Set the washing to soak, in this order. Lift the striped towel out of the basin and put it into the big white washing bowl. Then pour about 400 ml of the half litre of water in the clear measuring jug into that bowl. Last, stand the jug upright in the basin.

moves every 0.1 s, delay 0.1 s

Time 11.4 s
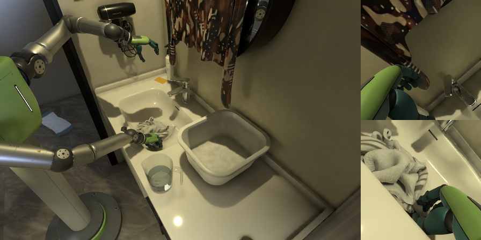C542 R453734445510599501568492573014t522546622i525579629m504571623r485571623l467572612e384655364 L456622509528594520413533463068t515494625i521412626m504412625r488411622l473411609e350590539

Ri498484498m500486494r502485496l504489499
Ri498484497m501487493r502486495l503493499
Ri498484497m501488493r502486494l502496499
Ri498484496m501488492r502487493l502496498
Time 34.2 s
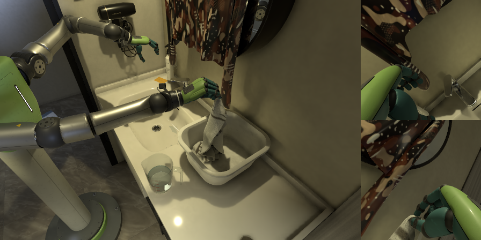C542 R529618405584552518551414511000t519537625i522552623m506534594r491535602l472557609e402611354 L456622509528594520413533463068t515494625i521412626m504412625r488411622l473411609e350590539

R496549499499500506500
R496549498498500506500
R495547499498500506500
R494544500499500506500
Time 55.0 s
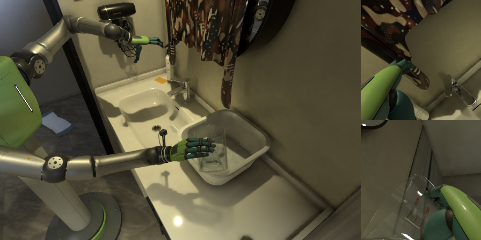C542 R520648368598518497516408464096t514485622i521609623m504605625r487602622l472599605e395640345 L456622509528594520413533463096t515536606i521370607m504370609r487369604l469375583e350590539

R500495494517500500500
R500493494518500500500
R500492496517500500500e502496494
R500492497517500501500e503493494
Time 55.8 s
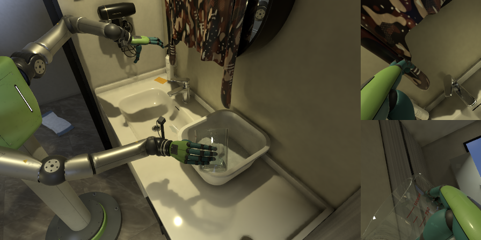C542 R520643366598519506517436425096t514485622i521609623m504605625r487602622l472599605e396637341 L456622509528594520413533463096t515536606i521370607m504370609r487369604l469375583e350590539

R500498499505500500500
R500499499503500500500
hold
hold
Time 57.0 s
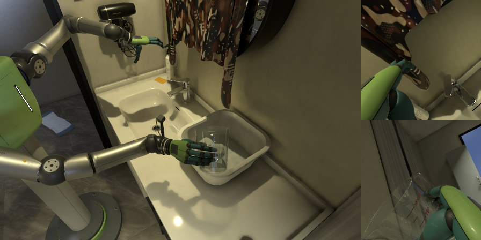C542 R520643365598519507517439423096t514485622i521609623m504605625r487602622l472599605e397637341 L456622509528594520413533463096t515536606i521370607m504370609r487369604l469375583e350590539

hold
hold
hold
hold
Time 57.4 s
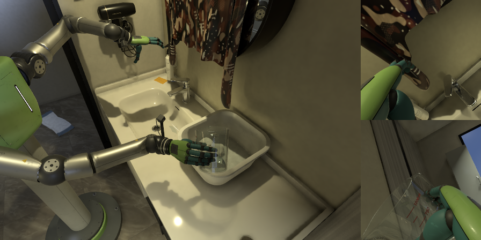C542 R520643365598519507517439423096t514485622i521609623m504605625r487602622l472599605e397637341 L456622509528594520413533463096t515536606i521370607m504370609r487369604l469375583e350590539

hold
hold
hold
hold
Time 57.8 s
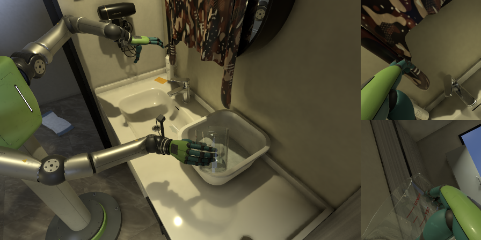C542 R520643365598519507517439423096t514485622i521609623m504605625r487602622l472599605e397637341 L456622509528594520413533463096t515536606i521370607m504370609r487369604l469375583e350590539

hold
hold
hold
hold
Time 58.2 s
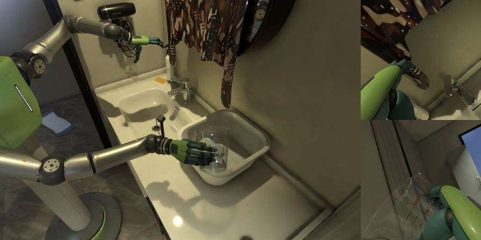C542 R520643365598519507517439423096t514485622i521610623m504605625r487602622l472599605e397637341 L456622509528594520413533463096t515536606i521370607m504370609r487369604l469375583e350590539

hold
hold
hold
hold
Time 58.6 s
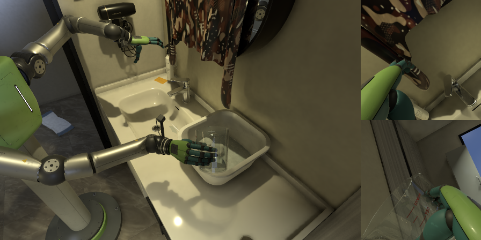C542 R520643365598519507517439423096t514486622i521610623m504605625r487602622l472599605e397637341 L456622509528594520413533463096t515536606i521370607m504370609r487369604l469375583e350590539

hold
hold
hold
hold
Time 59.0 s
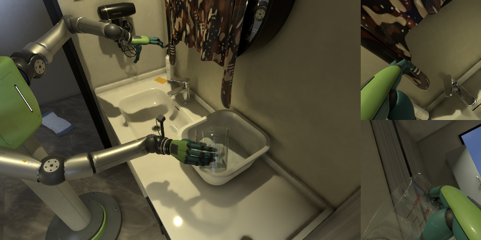C542 R520643365598519507517439423096t514486622i521610623m504605625r487602622l472599605e397637341 L456622509528594520413533463096t515536606i521370607m504370609r487369604l469375583e350590539

hold
hold
hold
hold
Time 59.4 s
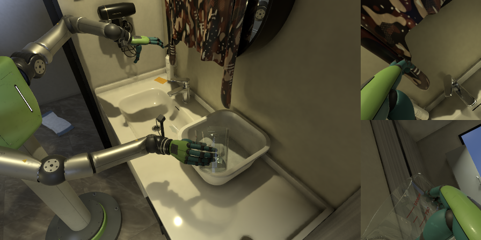C542 R520643365598519507517439423096t514486622i521610623m504605625r487602622l472599605e397637341 L456622509528594520413533463096t515536606i521370607m504370609r487369604l469375583e350590539

hold
hold
hold
hold
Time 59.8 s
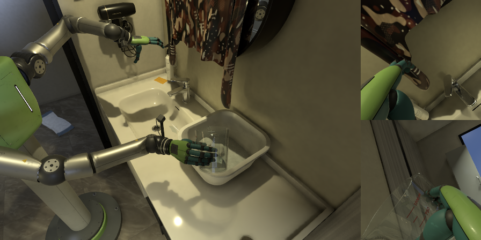C542 R520643365598519507517439423096t514486622i521610623m504605625r487602622l472599605e397637341 L456622509528594520413533463096t515536606i521370607m504370609r487369604l469375583e350590539

hold
hold
hold
hold
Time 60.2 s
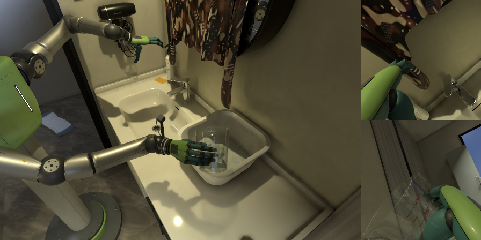C542 R520643365598519507517439423096t514486622i521610623m504605625r487603622l472599605e397637341 L456622509528594520413533463096t515536606i521370607m504370609r487369604l469375583e350590539

hold
hold
hold
hold
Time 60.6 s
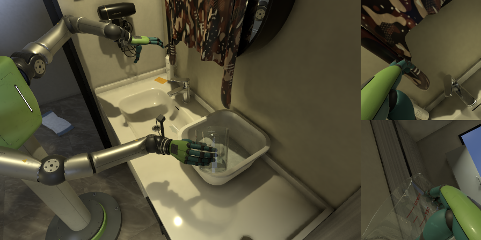C542 R520643365598519507517439423096t514486622i521610623m504605625r487603622l472599605e397637341 L456622509528594520413533463096t515536606i521370607m504370609r487369604l469375583e350590539

hold
hold
hold
hold
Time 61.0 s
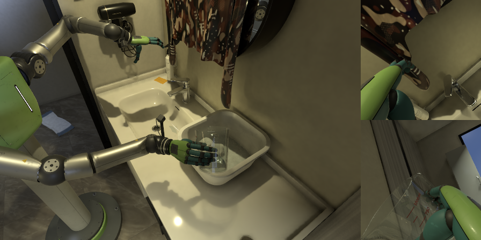C542 R520643365598519507517439423096t514486622i521610623m504605625r487603622l472599605e397637341 L456622509528594520413533463096t515536606i521370607m504370609r487369604l469375583e350590539

hold
hold
hold
hold
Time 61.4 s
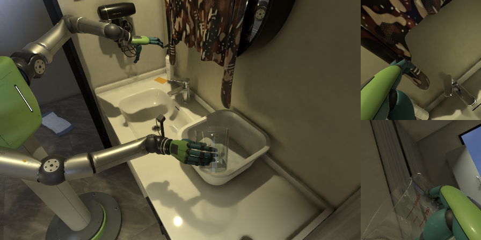C542 R520643365598519507517439423096t514486622i521610623m504605625r487603622l472599605e397637341 L456622509528594520413533463096t515536606i521370607m504370609r487369604l469375583e350590539

hold
hold
Rt502554502m501484501r501491502
hold
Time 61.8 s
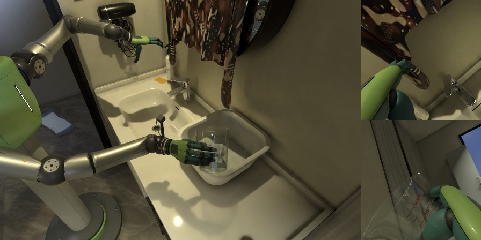C542 R520643365598519507517439423096t514486622i521610623m504605625r487603622l472599605e397637341 L456622509528594520413533463096t515536606i521370607m504370609r487369604l469375583e350590539

hold
hold
hold
hold
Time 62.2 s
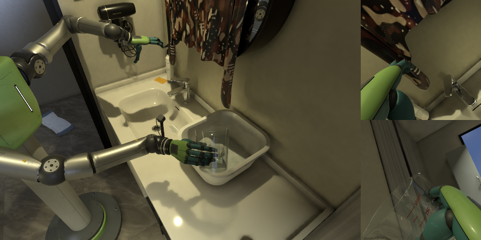C542 R520643365598519507517439423096t515486622i521610623m504605625r487603622l472599605e397637341 L456622509528594520413533463096t515536606i521370607m504370609r487369604l469375583e350590539

hold
hold
hold
hold
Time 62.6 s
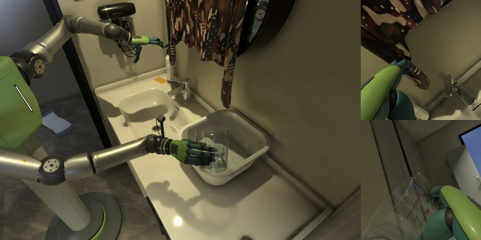C542 R520643365598519507517439423096t515486622i521610623m504605625r487603622l472599605e397637341 L456622509528594520413533463096t515536606i521370607m504370609r487369604l469375583e350590539

hold
hold
hold
hold
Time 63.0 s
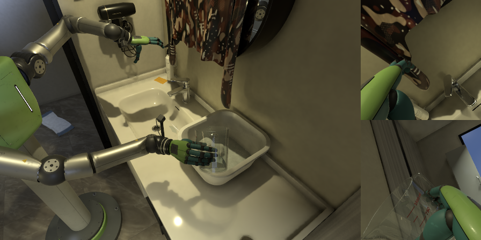C542 R520643365598519507517439423096t515486622i521610623m504605625r487603622l472599605e397637341 L456622509528594520413533463096t515536606i521370607m504370609r487369604l469375583e350590539

hold
hold
hold
hold
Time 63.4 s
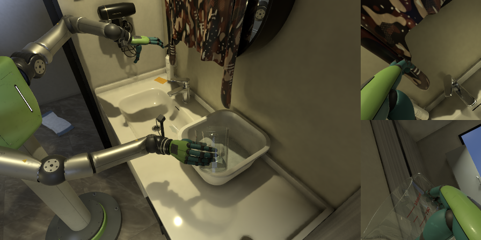C542 R520643365598519507517439423096t515486622i520610623m504605625r487603622l472599605e397637341 L456622509528594520413533463096t515536606i521370607m504370609r487369604l469375583e350590539

hold
hold
hold
Rt501553502r501492502
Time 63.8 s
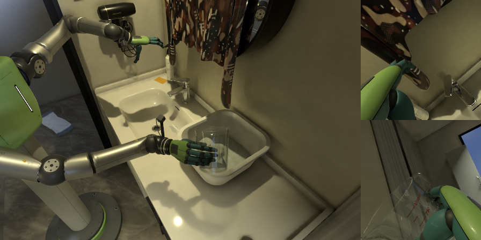C542 R520643365598519507517439423096t515486622i520610623m504605625r487603622l472599605e397637341 L456622509528594520413533463096t515536606i521370607m504370609r487369604l469375583e350590539

hold
hold
hold
hold
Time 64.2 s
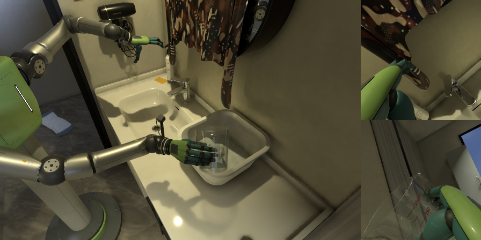C542 R520643365598519507517439423096t515486622i520610623m504605625r487603622l472599605e397637341 L456622509528594520413533463096t515536606i521370607m504370609r487369604l469375583e350590539

hold
hold
hold
hold
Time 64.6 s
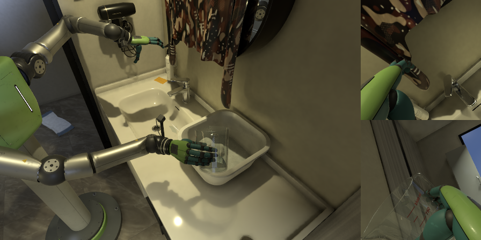C542 R520643365598519507517439423096t515486622i520610623m504605625r487603622l472599605e397637341 L456622509528594520413533463096t515536606i521370607m504370609r487369604l469375583e350590539

hold
hold
hold
hold
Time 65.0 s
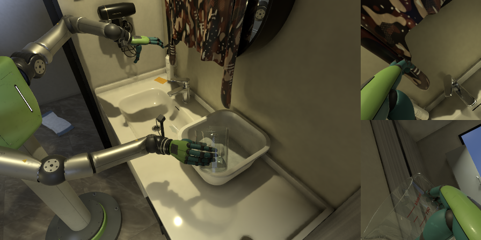C542 R520643365598519507517439423096t515486622i520610623m504605625r487603622l472599605e397637341 L456622509528594520413533463096t515536606i521370607m504370609r487369604l469375583e350590539

hold
hold
hold
hold
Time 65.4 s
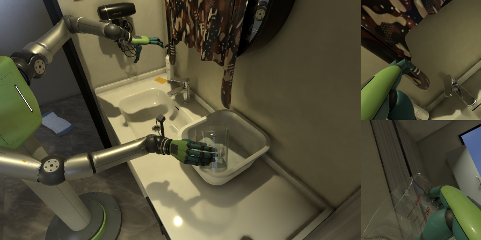C542 R520643365598519507517439423096t515486622i520610623m504605625r487603622l472599605e397637341 L456622509528594520413533463096t515536606i521370607m504370609r487369604l469375583e350590539

hold
hold
hold
Rt500553502i500484505r501493502
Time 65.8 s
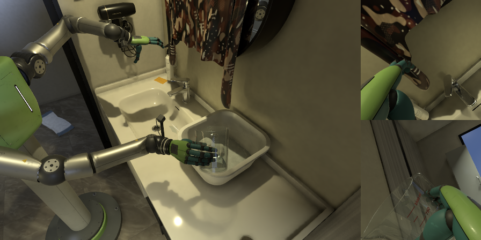C542 R520643365598519507517439423096t515486622i520610623m504605625r487603622l472599605e397637341 L456622509528594520413533463096t515536606i521370607m504370609r487369604l469375583e350590539

hold
hold
hold
hold
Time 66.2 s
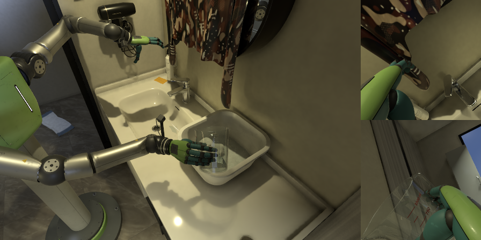C542 R520643365598519507517439423096t514486622i521610623m504606625r487604623l472599605e397637341 L456622509528594520413533463096t515536606i521370607m504370609r487369604l469375583e350590539

hold
hold
hold
hold
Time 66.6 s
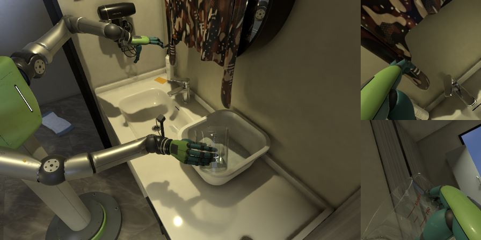C542 R520643365598519507517439423096t514486622i521610623m504606625r487604623l472599605e397637341 L456622509528594520413533463096t515536606i521370607m504370609r487369604l469375583e350590539

hold
hold
hold
hold
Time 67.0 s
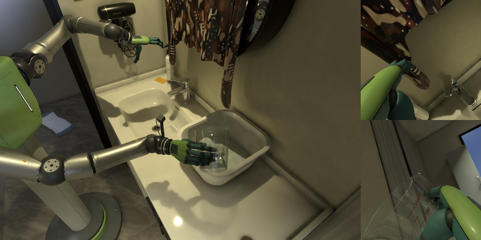C542 R520643365598519507517439423096t514486622i521610623m504606625r487604623l472599605e397637341 L456622509528594520413533463096t515536606i521370607m504370609r487369604l469375583e350590539

Rt502553502
hold
hold
hold
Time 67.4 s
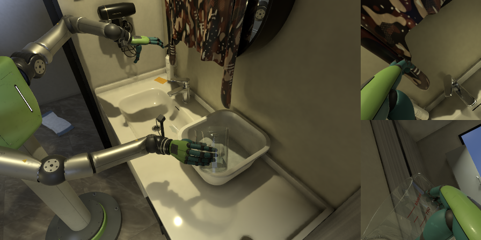C542 R520643365598519507517439423096t514487622i521610623m504606625r487604623l472599605e397637341 L456622509528594520413533463096t515536606i521370607m504370609r487369604l469375583e350590539

hold
hold
hold
hold
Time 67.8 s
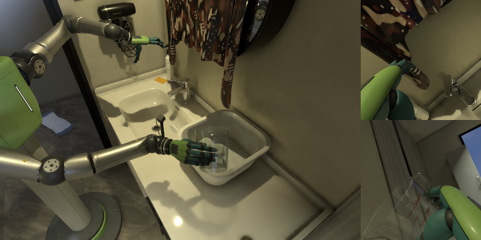C542 R520643365598519507517439423096t514487622i521610623m504606625r487604623l472599605e397637341 L456622509528594520413533463096t515536606i521370607m504370609r487369604l469375583e350590539

hold
hold
hold
hold
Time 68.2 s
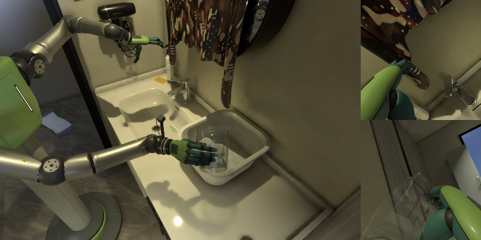C542 R520643365598519507517439423096t514487622i521610623m504606625r487604623l472599605e397637341 L456622509528594520413533463096t515536606i521370607m504370609r487369604l469375583e350590539

hold
Rt503553502i499484505r501493501
hold
hold
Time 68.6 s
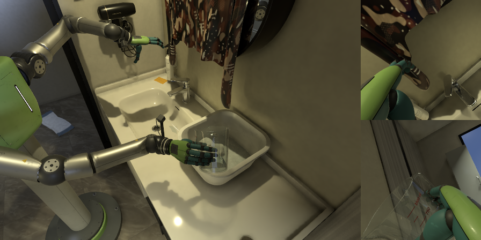C542 R520643365598519507517439423096t515487623i520610623m504606625r487603622l472599605e397637341 L456622509528594520413533463096t515536606i521370607m504370609r487369604l469375583e350590539

hold
hold
hold
hold
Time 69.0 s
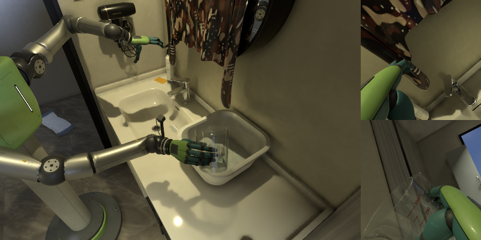C542 R520643365598519507517439423096t515487623i520610623m504606625r487603622l472599605e397637341 L456622509528594520413533463096t515536606i521370607m504370609r487369604l469375583e350590539

hold
hold
Rt501552502m501482501
hold
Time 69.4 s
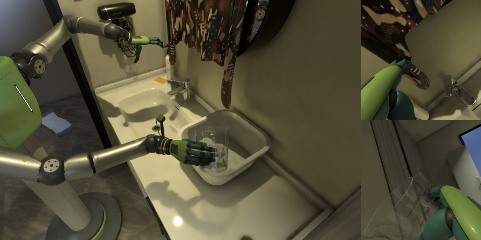C542 R520643365598519507517439423096t515487623i520610623m504606625r487603622l472599605e397637341 L456622509528594520413533463096t515536606i521370607m504370609r487369604l469375583e350590539

hold
hold
hold
hold
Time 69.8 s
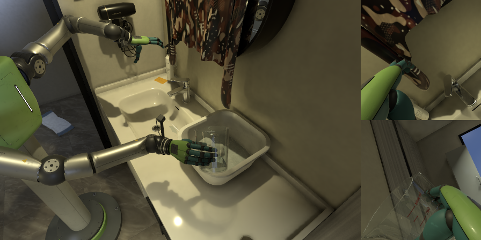C542 R520643365598519507517439423096t515487623i520610623m504606625r487603622l472599605e397637341 L456622509528594520413533463096t515536606i521370607m504370609r487369604l469375583e350590539

hold
hold
hold
Rt500552502i500484505
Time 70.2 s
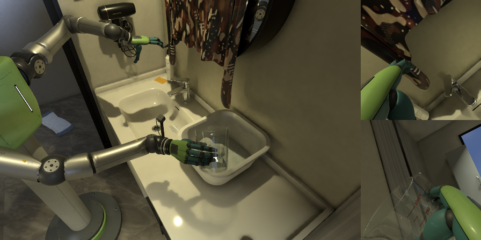C542 R520643365598519507517439423096t515487623i520610623m504606625r487603622l472599605e397637341 L456622509528594520413533463096t515536606i521370607m504370609r487369604l469375583e350590539

hold
hold
hold
hold
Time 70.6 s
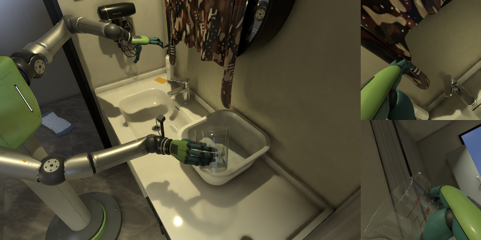C542 R520643365598519507517439423096t515487623i521610623m504606625r487604622l472599605e397637341 L456622509528594520413533463096t515536606i521370607m504370609r487369604l469375583e350590539

hold
hold
hold
hold
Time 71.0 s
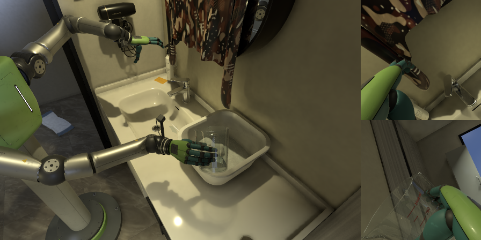C542 R520643365598519507517439423096t515487623i521610623m504606625r487604622l472599605e397637341 L456622509528594520413533463096t515536606i521370607m504370609r487369604l469375583e350590539

hold
hold
hold
hold
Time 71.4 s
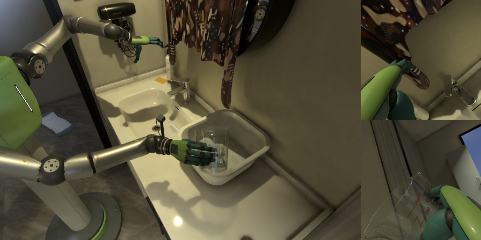C542 R520643365598519507517439423096t515487623i521610623m504606625r487604622l472599605e397637341 L456622509528594520413533463096t515536606i521370607m504370609r487369604l469375583e350590539

hold
hold
hold
hold
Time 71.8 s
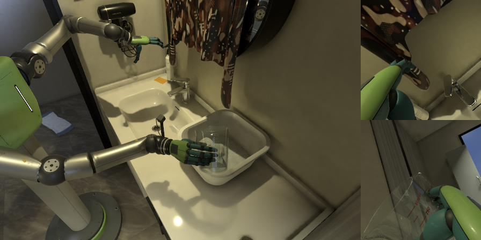C542 R520643365598519507517439423096t515487623i521610623m504606625r487604622l472599605e397637341 L456622509528594520413533463096t515536606i521370607m504370609r487369604l469375583e350590539

hold
hold
hold
hold
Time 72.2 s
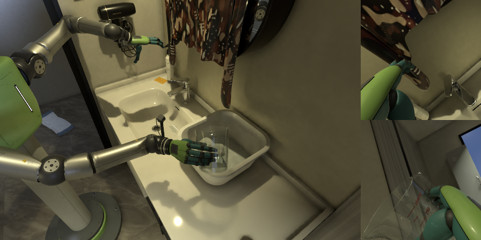C542 R520643365598519507517439423096t515487623i521610623m504606625r487604622l472599605e397637341 L456622509528594520413533463096t515536606i521370607m504370609r487369604l469375583e350590539

hold
hold
hold
hold
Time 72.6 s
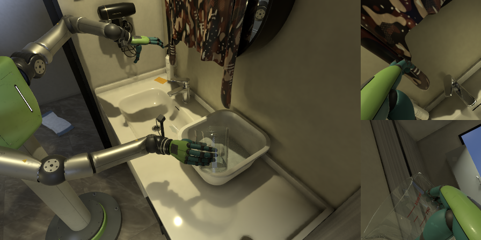C542 R520643365598519507517439423096t515487623i521610623m504606625r487604622l472599605e397637341 L456622509528594520413533463096t515536606i521370607m504370609r487369604l469375583e350590539

hold
hold
hold
hold
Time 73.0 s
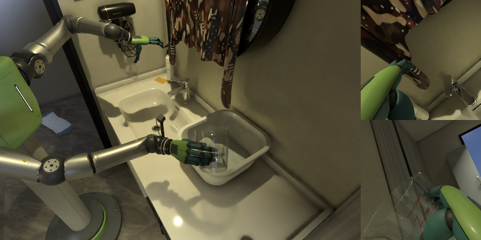C542 R520643365598519507517439423096t515487623i521610623m504606625r487604622l472599605e397637341 L456622509528594520413533463096t515536606i521370607m504370609r487369604l469375583e350590539

hold
hold
hold
hold
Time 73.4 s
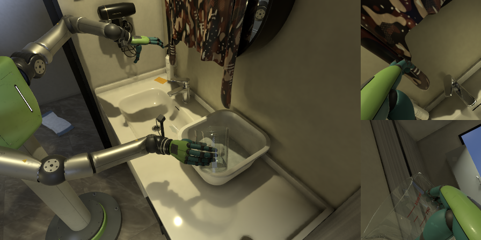C542 R520643365598519507517439423096t515487623i521610623m504606625r487604622l472599605e397637341 L456622509528594520413533463096t515536606i521370607m504370609r487369604l469375583e350590539

hold
hold
hold
hold
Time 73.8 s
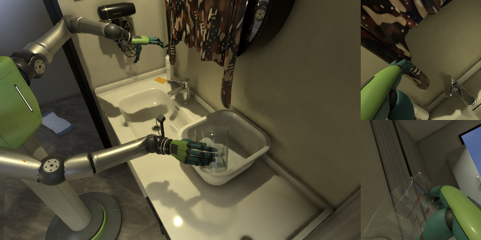C542 R520643365598519507517439423096t515487623i521610623m504606625r487604622l472599605e397637341 L456622509528594520413533463096t515536606i521370607m504370609r487369604l469375583e350590539

hold
hold
hold
hold
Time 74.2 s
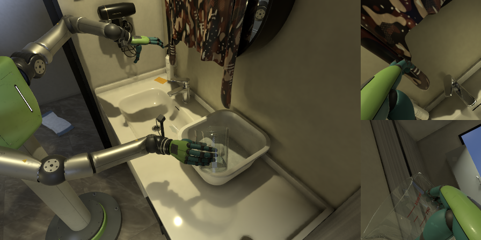C542 R520643365598519507517439423096t515487623i521610623m504606625r487604622l472599605e397637341 L456622509528594520413533463096t515536606i521370607m504370609r487369604l469375583e350590539

R499499501
R497498503501500500500
R495497505503499500500
R490495510506498500500
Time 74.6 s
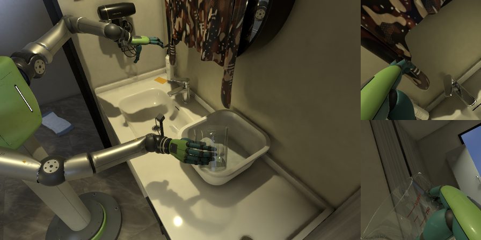C542 R518642367598518508518441421096t515487623i521610623m504606625r487604622l472599605e396638340 L456622509528594520413533463096t515536606i521370607m504370609r487369604l469375583e350590539

R485493516509498501500
R479492523512497501500
R475492526515496501500
R472493530515494501500e495510493
